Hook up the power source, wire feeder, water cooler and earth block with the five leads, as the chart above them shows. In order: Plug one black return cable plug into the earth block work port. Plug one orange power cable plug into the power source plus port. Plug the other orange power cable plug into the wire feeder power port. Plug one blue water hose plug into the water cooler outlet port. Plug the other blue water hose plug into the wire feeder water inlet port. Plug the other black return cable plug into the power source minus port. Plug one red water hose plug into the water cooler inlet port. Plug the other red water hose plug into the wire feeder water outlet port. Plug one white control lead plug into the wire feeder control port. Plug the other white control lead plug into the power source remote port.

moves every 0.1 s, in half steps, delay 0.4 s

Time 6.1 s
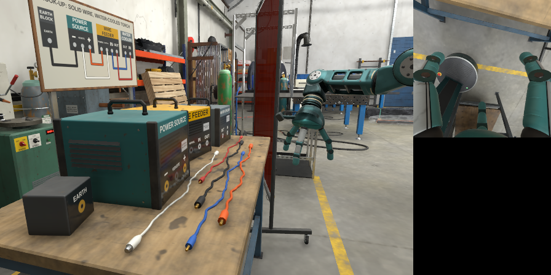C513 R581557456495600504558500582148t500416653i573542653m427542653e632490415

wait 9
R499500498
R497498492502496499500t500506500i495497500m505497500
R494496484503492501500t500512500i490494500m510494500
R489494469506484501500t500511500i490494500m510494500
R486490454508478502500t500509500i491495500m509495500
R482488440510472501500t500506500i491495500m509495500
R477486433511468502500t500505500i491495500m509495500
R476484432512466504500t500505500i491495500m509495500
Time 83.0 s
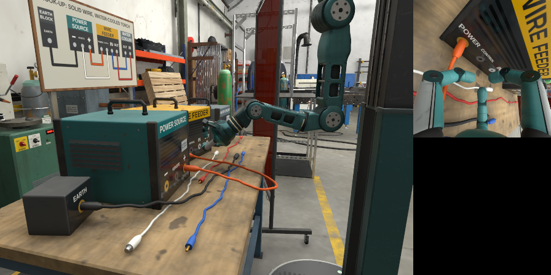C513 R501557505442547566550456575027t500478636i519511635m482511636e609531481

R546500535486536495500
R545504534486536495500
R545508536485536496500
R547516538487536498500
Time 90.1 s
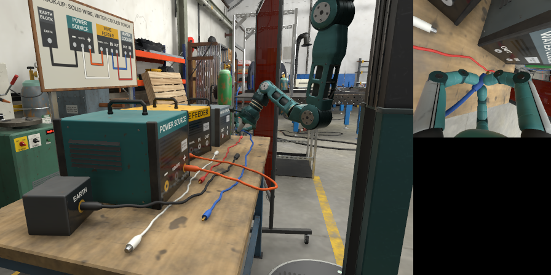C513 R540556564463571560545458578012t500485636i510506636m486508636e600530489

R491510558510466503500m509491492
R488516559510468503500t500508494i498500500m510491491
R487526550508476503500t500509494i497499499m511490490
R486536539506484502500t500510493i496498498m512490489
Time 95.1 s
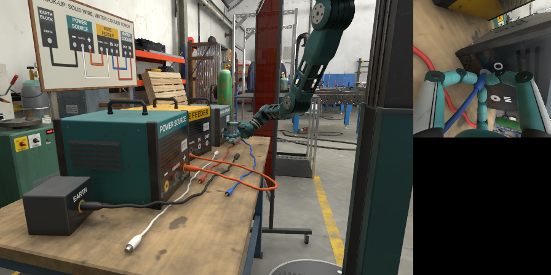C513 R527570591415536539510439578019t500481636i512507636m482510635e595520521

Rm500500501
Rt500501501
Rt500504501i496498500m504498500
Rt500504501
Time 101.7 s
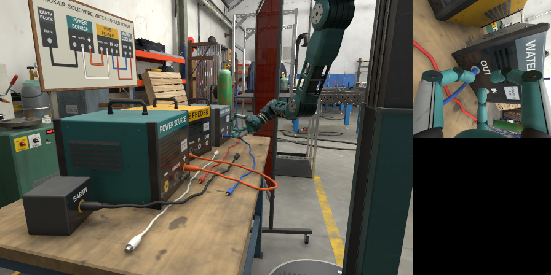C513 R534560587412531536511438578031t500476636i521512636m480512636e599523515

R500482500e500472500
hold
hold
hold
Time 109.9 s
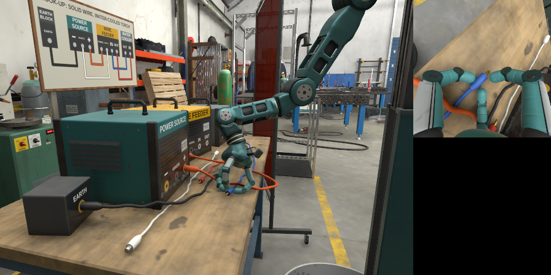C513 R517580436472579446405469504030t500478636i520512636m479512637e578507474

Rt500503501i495497500m505497500
Rt500504500
Rt500504500i496498500
Rt500499500i499500500m505497500
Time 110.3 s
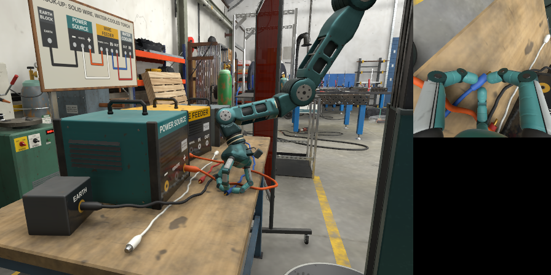C513 R517580436471579446405468504022t500483636i515509637m481511637e579508474

Rt500501499i498499499m503499498
Rt500503497i495497496m506497496
Rt500504498i495497497
R508504497498500499500
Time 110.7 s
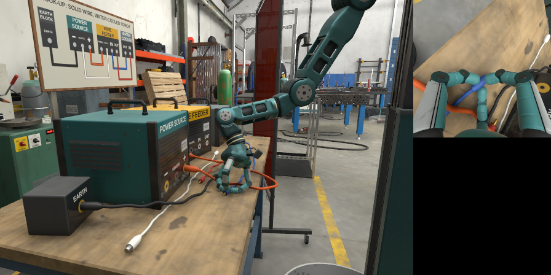C513 R517580436471579446405468503015t500486637i512507637m483510637e579508474

R508496497500500504500i496498498m506497497
R508482497502502514500t500504497i496498498m507496496
R508468497504502522500t500505497i496498498m508496496
R505458498505500525500i496498498m508495495
R503458499505500525500t500506496i496498498m509495495
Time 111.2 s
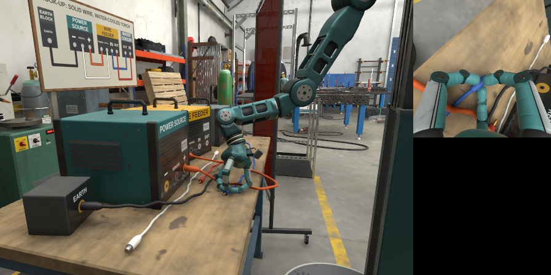C513 R517580436471579446405468503013t500486636i510506635m483510636e579508474

R502468501504500518500m509495494
R501480498503500513500t500507495i497498498m510494493
Ri497498499m511494493
R500498500t500508494m512493492
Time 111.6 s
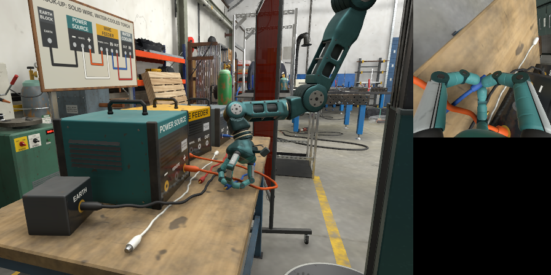C513 R518574435460576449411454502010t500486637i507504633m483510637e590513474

Rt500509493i497498499m513493491
Rt500510493m513492490
Ri498499500
hold
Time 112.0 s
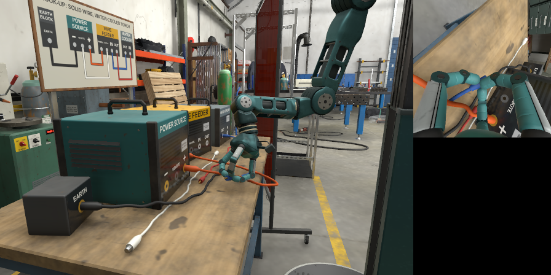C513 R518569435452573451416446501008t500486637i504502631m484510637e596515474

R504500502i499500502m513492490
R512498508500502500500
R527494518500504500500
R550490530500506500500
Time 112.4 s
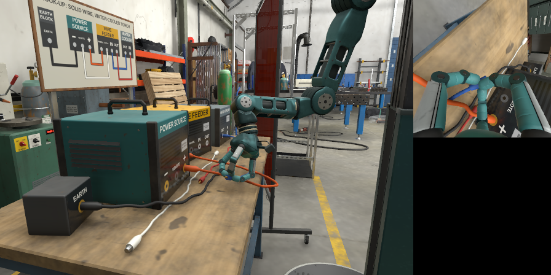C513 R518569435452573451416445501007t500487637i502501630m484509637e596515474

R570488542498510499500i500500502m513491489
R583486553498512499500
R588486560498514499500m513491489
R582486568497516501500i501500503m513491490
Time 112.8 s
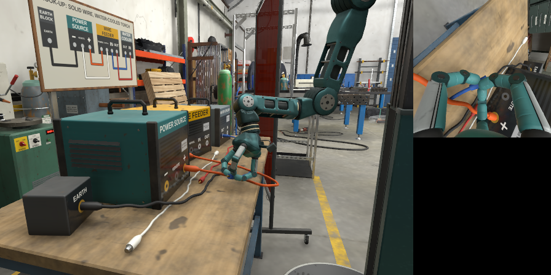C513 R520568437451573452416445502006t500487637i502501630m484509637e599516475

R571490576498516504500m513490489
R557496587500520509500t500510492m513490489
R545500597501522512500m513490489
R537500599500524513500m513490489
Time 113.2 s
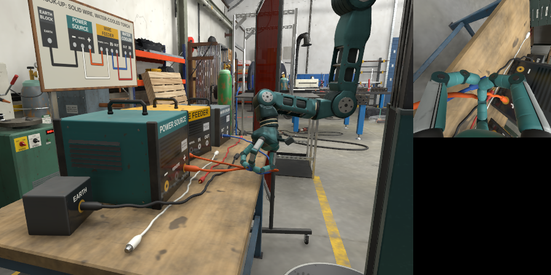C513 R538565449448573456416446510006t500487637i502501630m484509637e619518478

R533502599498526513500i502501504m513490489
R531502599498528513500m513490489
R528502595495530513500m513490489
R526504590493534514500m513489489
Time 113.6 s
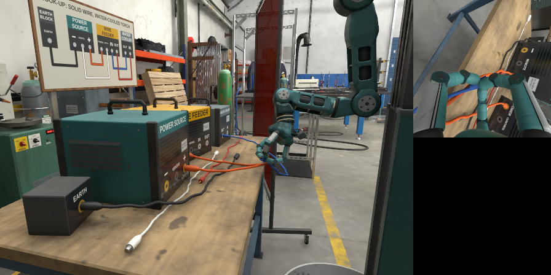C513 R551564468438569463422442523006t500487637i502501630m484509638e636517473

R518504583494536512500m513489488
R500500576495536509500m513489488
R477498567494536504500i502501505m513489489
R449496557492536498500i503502505m512489489
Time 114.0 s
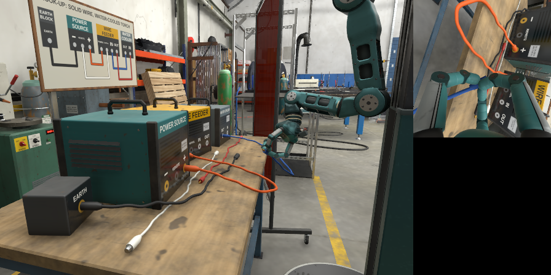C513 R558564489425561475435435539006t500487637i502501630m484509638e635516462

R425494550490536493500t500508493i506503507m510491491
R409492542489534490500t500509493m511490490
R401492537488534489500t500510492i504502506m512489489
R397490535485536490500t500511491i501501504m513489488
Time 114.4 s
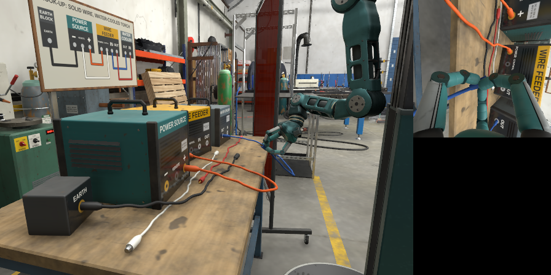C513 R558563506416554493453434558006t500487637i502501630m484509638e628516462

R397490535485534490500i499500502m513489488
R399490536484534492500i498499500m513489488
R401492537486532493500m513489488
R406498535486530493500m513489488
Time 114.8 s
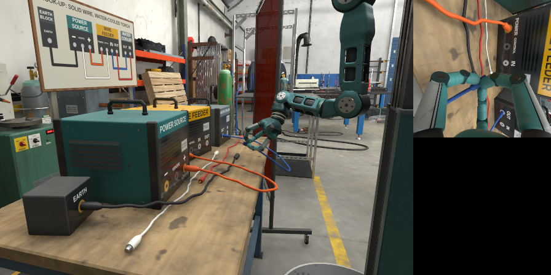C513 R539562516421560510466442574008t500486638i504502632m484509638e623518474

R417506532487526495500m513489488
R434520525490518497500m513489488
R452532519494510499500m513489488
R471540512498506499500m513489488
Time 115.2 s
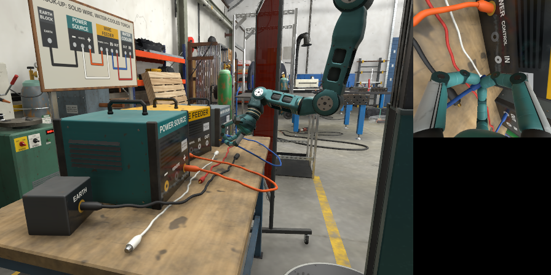C513 R518561524429567523484453587009t500487638i505503633m484509638e608517487

R485540508m513489488
R493528505m513489489
R496516503m513489489
R497508501t500509493i500500502m511490491
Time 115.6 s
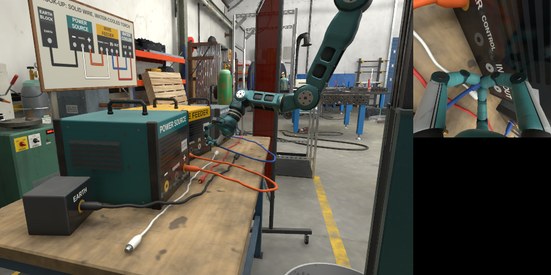C513 R503565530435571527496460592009t500486638i505503633m484509638e595513495

Ri502501503m509491492
Rt500508493m510491491
R500500500t500509493i501501502m510491491
Ri500500501m510491491
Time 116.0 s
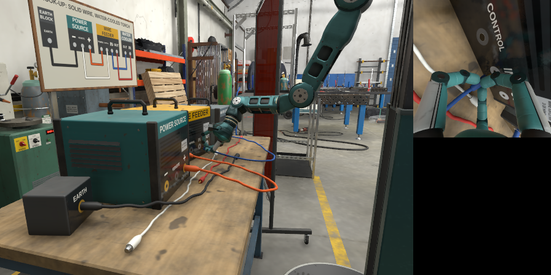C513 R500571532435571528497460592009t500486638i505503633m484509638e591511496

Rm510491491
Ri499500500m510491491
Rm510491492
R500498500501500503500m510491492
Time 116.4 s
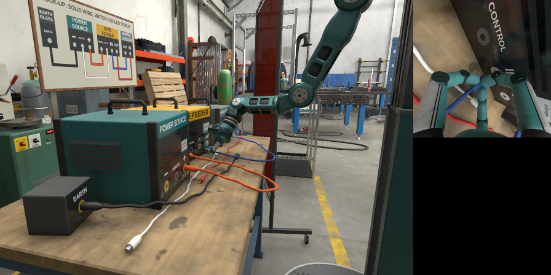C513 R500572532435571528497460592010t500486638i506503634m484509638e591511497

R499496502500500509500m510491492
R499494502502500514500t500508494i499499499m510491492
R498492504501500516500m510491492
R499492502502500514500i498499499m509491492
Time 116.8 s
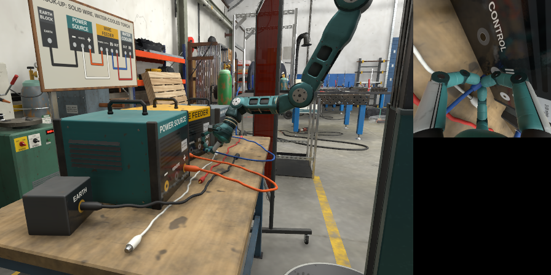C513 R500572532435571528497460592010t500487637i506503634m484509637e591511497

R499496502m509492492
Rm509492492
Rm509492492
Rm509492493
